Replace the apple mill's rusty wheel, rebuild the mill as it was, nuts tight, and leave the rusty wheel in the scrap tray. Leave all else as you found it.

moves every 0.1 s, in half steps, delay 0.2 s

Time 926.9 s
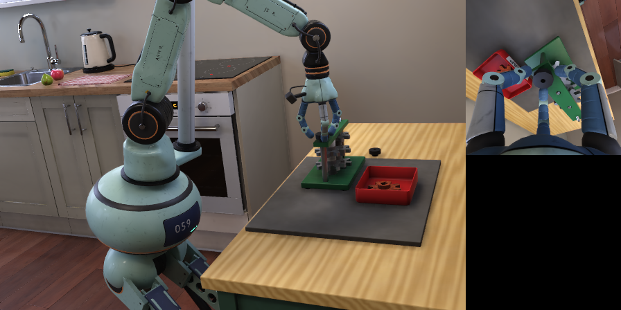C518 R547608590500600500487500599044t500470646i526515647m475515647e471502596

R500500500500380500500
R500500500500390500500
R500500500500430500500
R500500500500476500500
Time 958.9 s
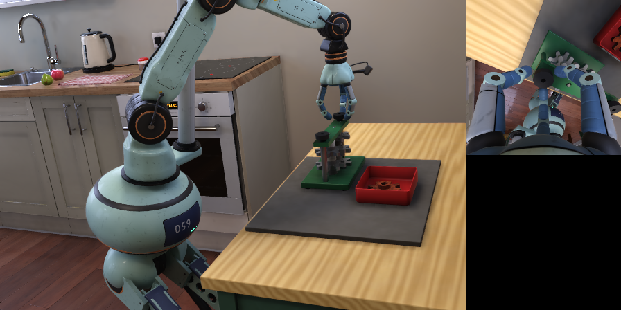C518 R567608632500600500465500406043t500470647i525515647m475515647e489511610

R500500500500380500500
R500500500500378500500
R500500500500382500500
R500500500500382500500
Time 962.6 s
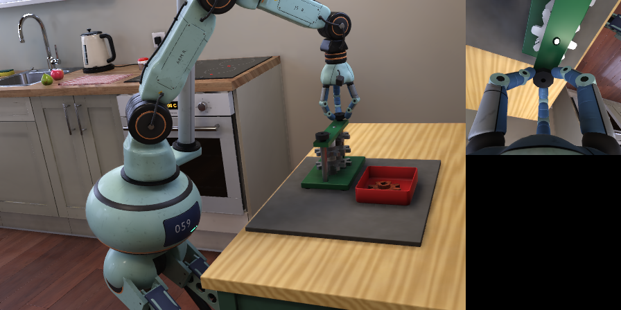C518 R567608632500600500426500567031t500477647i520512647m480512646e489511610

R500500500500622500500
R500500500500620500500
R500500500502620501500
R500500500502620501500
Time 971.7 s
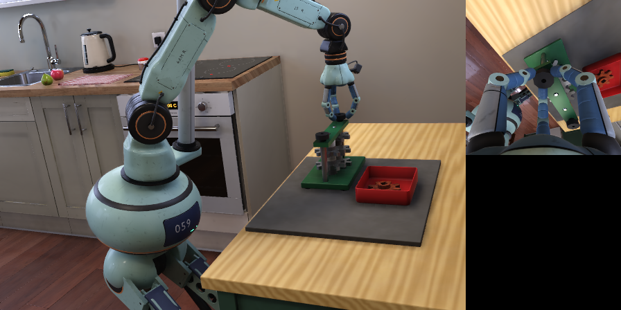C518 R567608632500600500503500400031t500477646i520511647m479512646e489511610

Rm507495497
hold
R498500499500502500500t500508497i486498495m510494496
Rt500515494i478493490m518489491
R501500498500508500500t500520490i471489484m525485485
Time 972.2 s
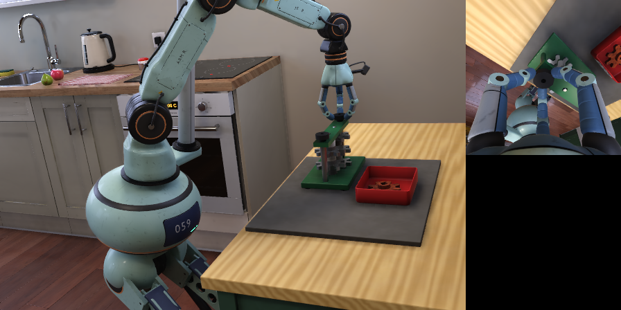C518 R567608632500600500475500403030t500477646i520511646m479510646e489511610

R501500498500534500500t500520490
R499500497500560500500m525486485
R499500497500564500500i470492484m524484485
R501500498500558500500i468493484m522483485
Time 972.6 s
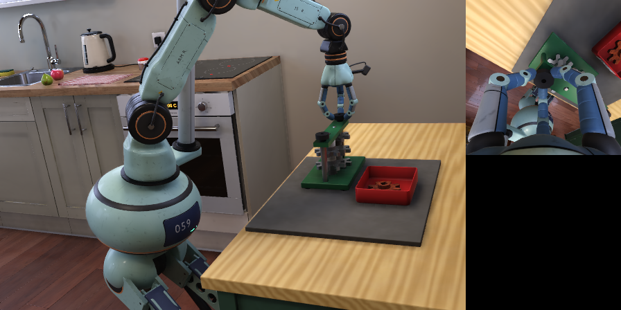C518 R567608632500600500464500407029t500479646i521509646m480511646e489511610

R502500497500546500500i467495483
R501500496500532500500
R501500496500518500500i466497483m520479485
hold
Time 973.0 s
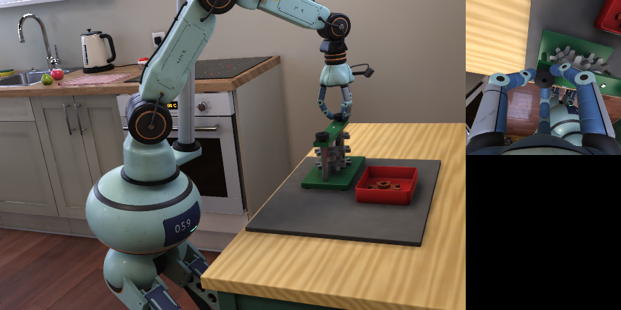C518 R567608632500600500431500428029t500479646i523507646m483514645e489511610

Ri467499484m520477485
hold
Rt500515493i474495488m518485489
Rt500505498i493496497m506494497
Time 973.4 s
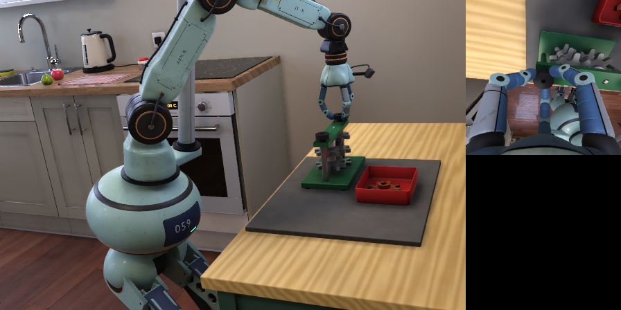C518 R567608632500600500426500433029t500479646i521507646m482515646e489511610

R500498500500504500500t500499500i503498500m499501500
Rt500498500i504499500m497502500
R500496500t500496500i505501500m496502500
R500482500t500483500i515510500m484507500
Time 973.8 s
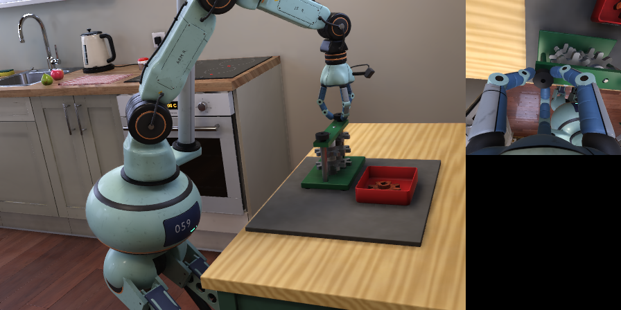C518 R567608632500600500425500434032t500476646i522509646m481516646e489511610

R496464499500498500500t500471500i523516500m475511501
R478446497t500472500i524517500m474512500
R457436493m483508500
R434436487i508506500
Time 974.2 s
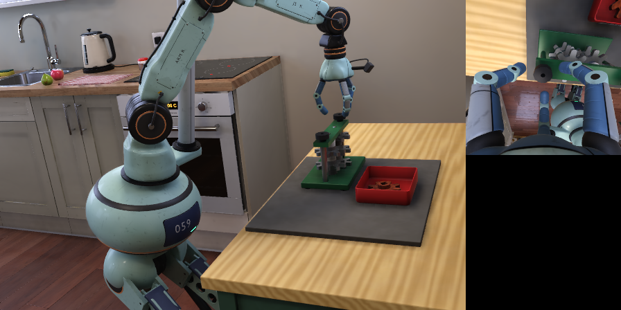C518 R566603632500600500425500434073t500454647i539520647m463524647e488510610

R419444485
R416450485m498500500
R421456486i500501500
R442468490
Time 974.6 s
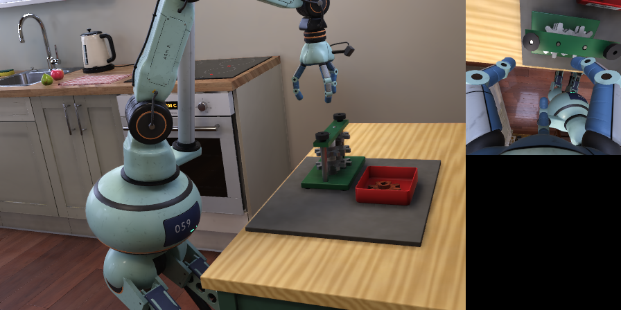C518 R551589629501600500425501434099t500442646i550528647m451529647e473502606

R461480493501500503500
R482490498
hold
hold
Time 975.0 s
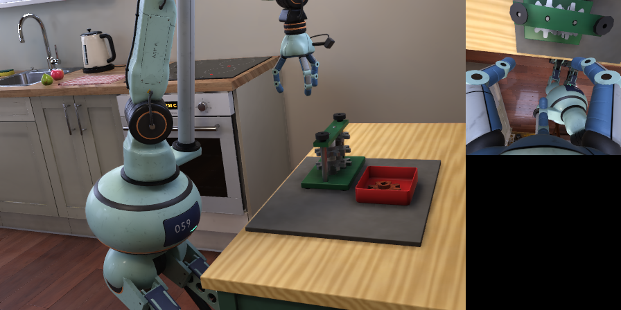C518 R540583627501600500425501434100t500442646i550529647m450529647e460497602

hold
hold
hold
hold
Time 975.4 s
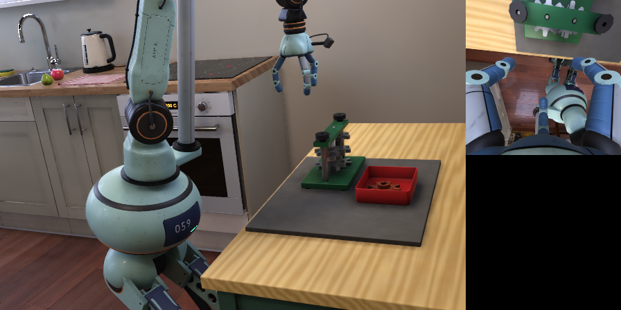C518 R539583628500600500425500434100t500442646i550529647m450529647e459497602

hold
hold
hold
hold
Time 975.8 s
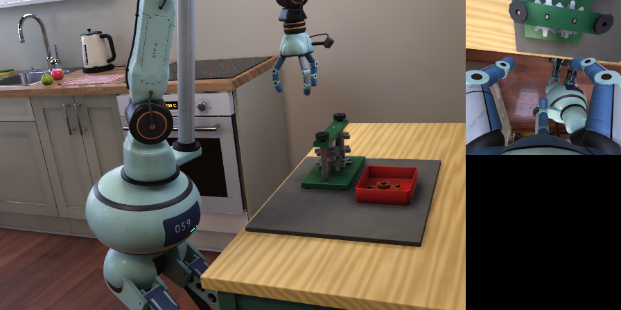C518 R539583628500600500425500434100t500442646i550529647m450529647e459497602

hold
hold
hold
hold
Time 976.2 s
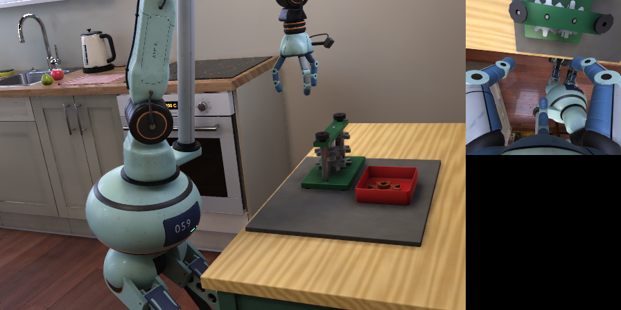C518 R539583628500600500425500434100t500442646i550529647m450529647e459497602

done
